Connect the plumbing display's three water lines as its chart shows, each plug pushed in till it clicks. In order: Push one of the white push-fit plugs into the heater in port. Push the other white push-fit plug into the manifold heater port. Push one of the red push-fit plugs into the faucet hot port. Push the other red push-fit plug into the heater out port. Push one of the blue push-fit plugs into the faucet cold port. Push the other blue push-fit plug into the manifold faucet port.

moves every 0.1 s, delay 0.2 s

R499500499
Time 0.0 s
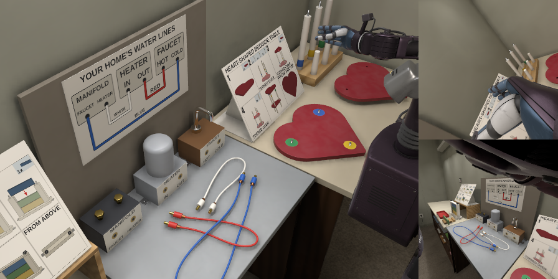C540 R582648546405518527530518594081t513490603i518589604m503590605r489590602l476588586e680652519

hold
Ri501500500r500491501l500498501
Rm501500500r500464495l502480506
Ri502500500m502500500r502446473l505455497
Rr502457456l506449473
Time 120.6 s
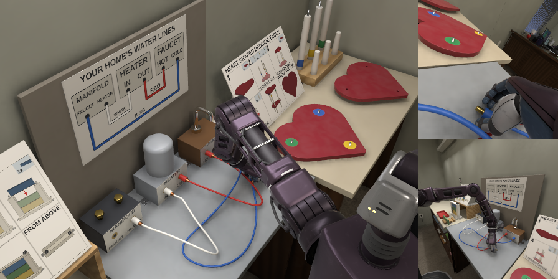C540 R538760509502597524600500491024t513521605i519558605m506557605r492534556l482533550e518663462

R499501492m500501500
R499501490
R499500490m499502501
R498500490
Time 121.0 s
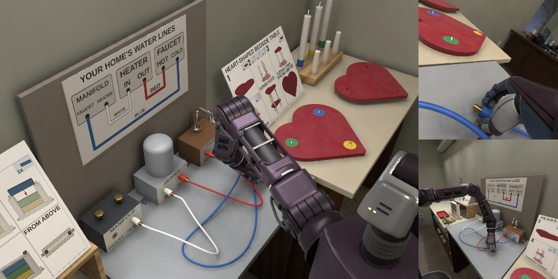C540 R538761507502597524600500492024t513520605i519558605m506557604r492534556l482533550e517662462

R499500492m499502501
Rm500502501
R500501497
Rm500503501
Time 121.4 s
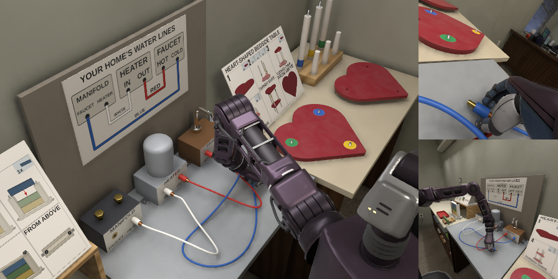C540 R537761504502597524600500491025t513520605i519558605m505557605r492534556l482533550e517661461

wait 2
Rt500506500i500496500m500497501
hold
Rt499506499i500496500m500496500
Rt499506499i500496500m500495500
Rt500501500i500498500m500495500
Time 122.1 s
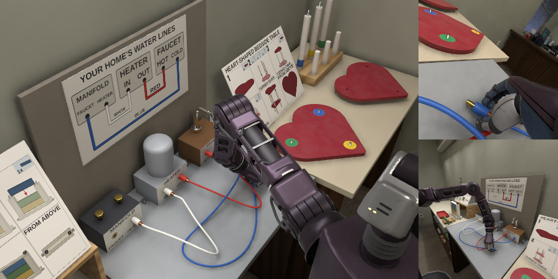C540 R538760504502597524600500491018t513525605i520554605m505556605r492534556l482533550e517660461

Ri500501500
Rt501509498i500495499m500497499r500500499l500500499
Rt501518494i499490497m499493497r500500497l500500498
Rt502525490i498487496m499489495
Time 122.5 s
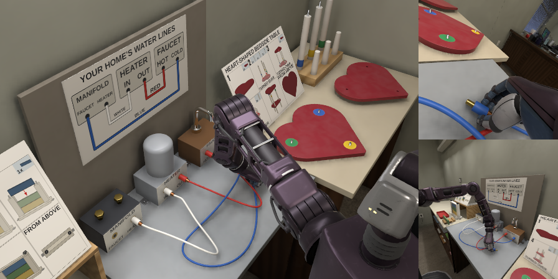C540 R538760504503597524600500491015t513525605i520554605m506552605r492534556l482533550e517661461

Rl501500498
Rr500500498l501500498
Rr500500498
Ri498487495r500500498l500500498
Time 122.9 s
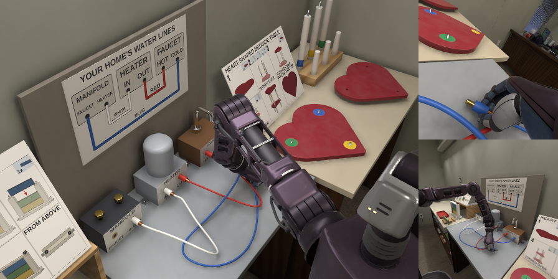C540 R538761504502597524600500491011t513528604i520553605m505551604r492534553l483533548e517661461

hold
Rr500500498l500500498
R500500498
R504499496t503523490r500500498l500500498
R511497493
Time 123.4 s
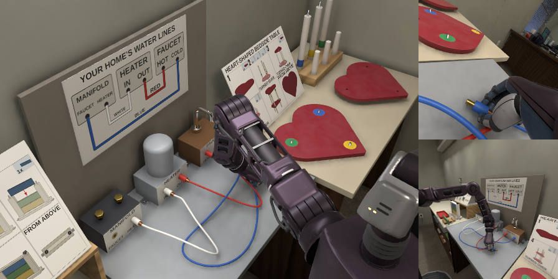C540 R538761504502597524600500491011t513528604i519553605m505551604r492533550l482533545e517661461

R524493487t502520492i499489496m500492497r499501498l500501499
R534489482t502516494i499490497m500494498l500501499
R543486475500499501500
R544484471500497503500t502518494m499493497r500501499l500501499e487488489
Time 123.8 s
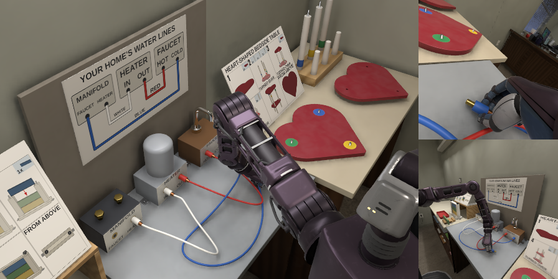C540 R546759500502597524600500492011t513528604i520553605m505551605r492534548l482534543e516657460

R525481462499494507500t502520492i498489496m499491496e477487481
R500478457499491510500t502522491i498487496r500501500e470483473
R477478453498489512500t503523490m500490495r500501500e471478468
R467480455497488512500
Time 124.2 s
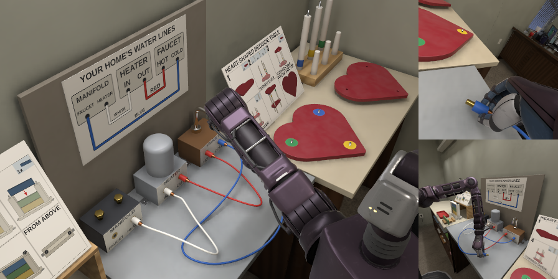C540 R556752487492597523600509499011t512528604i520553605m505551605r492535547l482535543e508651453

R460484459497487513500i498487495
R455487463496486514500
R450490468495486515500e498472477
R448493472494486515500e506471484
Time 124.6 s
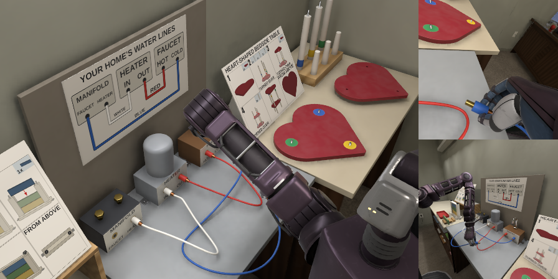C540 R541745471472595517596525515011t512529604i521552605m505551605r492536547l482535543e499643439

R447494475494485515500e510474488
R447495475493485514500
R447495475493485514500
R448495476492485514500
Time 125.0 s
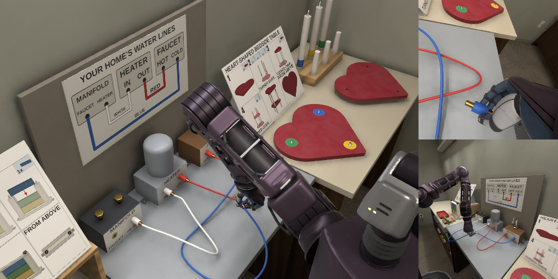C540 R520742460453588502585544530011t512529604i521552605m505551605r492536547l482535543e501633433

R448497476492485514500
R447499475491485513500
R447502473491485512500
R447504472491485511500
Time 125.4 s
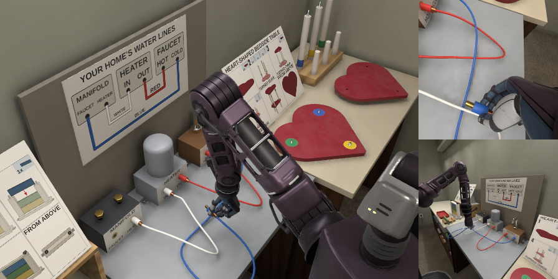C540 R500741449440578482568561539011t512529604i521552605m505551605r492536547l482535543e506627433

R448505471491486511500
R447506471491487510500t505523490
R447506471492488509500
R447507473492489508500
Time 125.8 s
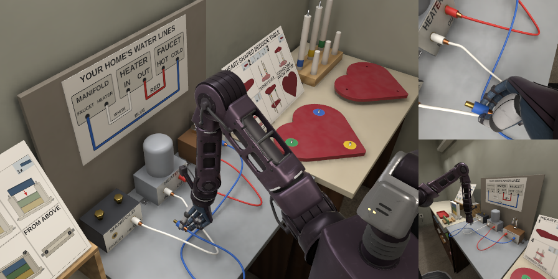C540 R479743437436566461551575543011t512529604i521552605m505551605r492536547l482535543e507631439

R450511479494492506500
R454514487496495504500
R462516496498497502500
R471516502499499501500
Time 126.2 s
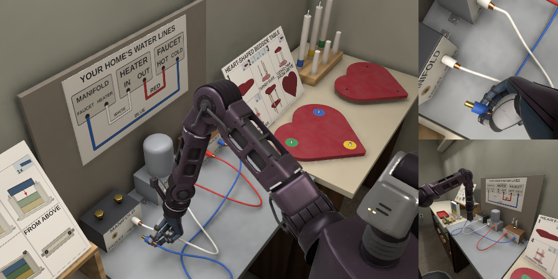C540 R459746428436557448540582541011t512529604i521552605m505551605r492536547l482535543e505641444

R482512505
R490508504
R495503501t505520492i497489496m499492497
Rt505517494i497490497m499493498
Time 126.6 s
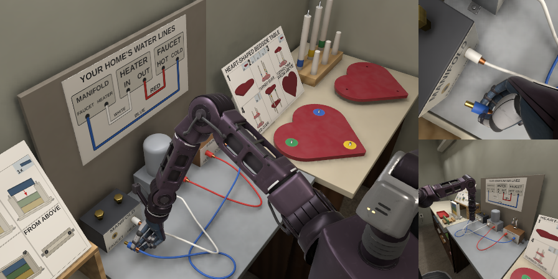C540 R450751429436556447539583541011t512529604i521552605m505551605r492536547l482535543e503649448

hold
hold
hold
hold
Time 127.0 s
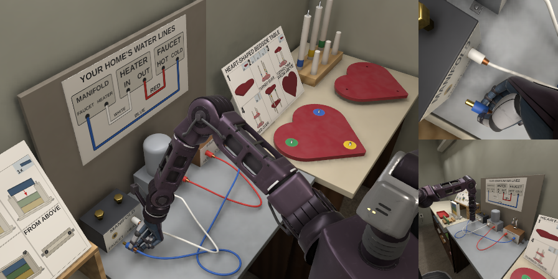C540 R450752429436556447539583541011t514528604i520553606m505551605r492536547l482535543e503650448

hold
R496500504500501500500
R491500508
R487500510500501500500t502517494m500494497
R487500510500501500500
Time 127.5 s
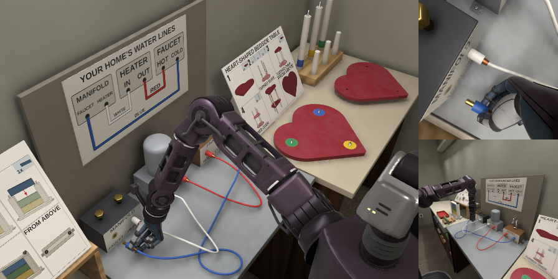C540 R449752430436556448539583541011t514528604i520553606m505551605r492536547l482535543e503651449

R489499509
R492499507
R493499505
R495500503
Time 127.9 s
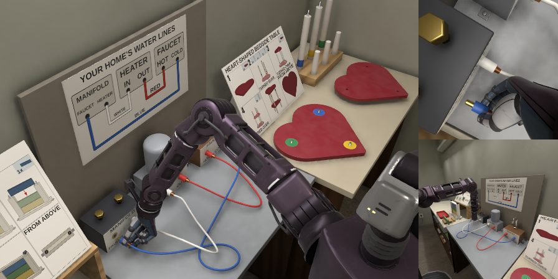C540 R444752434436556448540583540011t513528604i519553606m505551605r492536547l482535543e505655452

R496500502
R498499501
hold
R499499500t503519493i499488496m500493497
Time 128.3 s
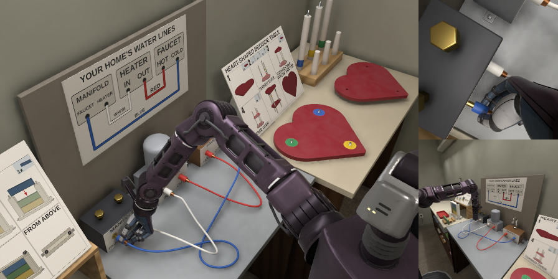C540 R442752436436556448540583540011t512528604i519553606m505551605r492536547l482535543e505657452

Rt503521491i499487495m500492496
Rt504523490i498486495m500491496
hold
Rt506534481i496480491m500485492l500500501
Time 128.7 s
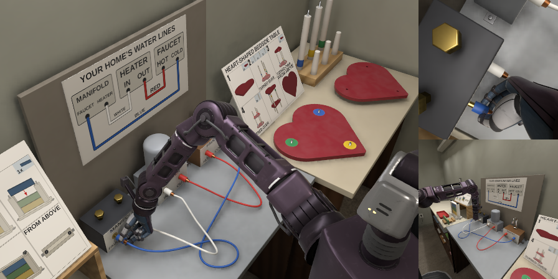C540 R442752436436556448540583540011t512529604i521553606m505551605r492536547l482535543e505657452

R497499500t509544468i496473486m499478487e496500497
R495499501e497501498
R493498502t509544467e499503500
R491497503i497472485l500500499
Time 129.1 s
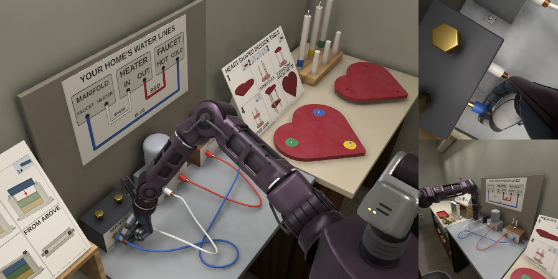C540 R441752436436556448540583540010t512530604i517553605m506551604r492536547l482535543e504657452

R490496503
R489495503
R487495503501501502500t509543468i496473486m499477486
R486494503
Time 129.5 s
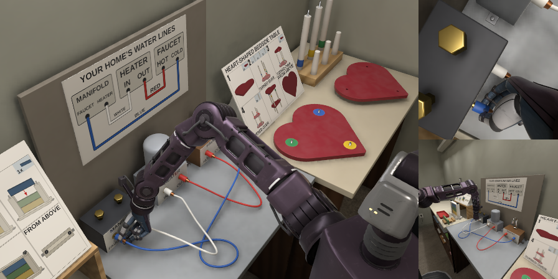C540 R440751436437557448541582540009t512531603i520553606m505552605r492536547l481535543e504658452

R485494503
hold
hold
hold
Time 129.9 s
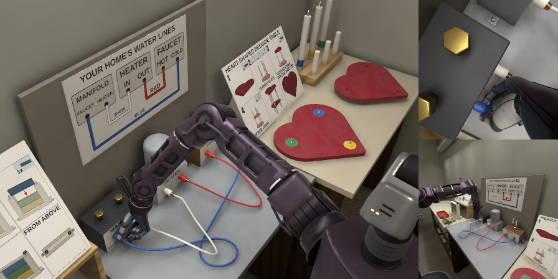C540 R439751436437558448542582540009t511532603i520555606m504553605r492536547l481535542e504659452

R488495502501501504500
R488495502502502505500
R488496502
R490495501502501504500
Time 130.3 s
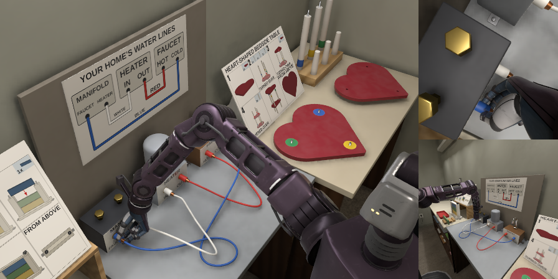C540 R438751437435557449541582539009t511532603i520555606m504553605r492536547l481535542e503658451

hold
R489494500
R489495500
R489496500
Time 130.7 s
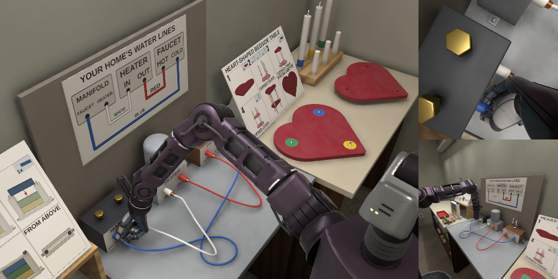C540 R438751437434557451541582540009t511533603i520555606m504553605r492536547l481535542e502658450

R490497501
hold
R490496501
hold
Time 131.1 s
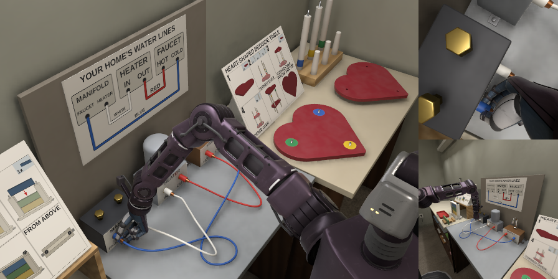C540 R438751437434557451541582540009t511533603i520555606m504553605r492536547l481535542e502658450

hold
R495497499
R499498498
R503499497
R505500497
hold
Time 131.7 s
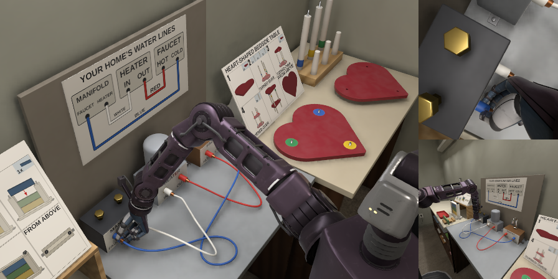C540 R439751436433556451539583540009t512532603i520555606m504553605r492536547l481535542e502656450

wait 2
Rt503525488i497484495m500487494
R502499498t499500500i500499500m500499500
Rt500498500i500502500m500502500
R502498498t500497500i500504500m499504500
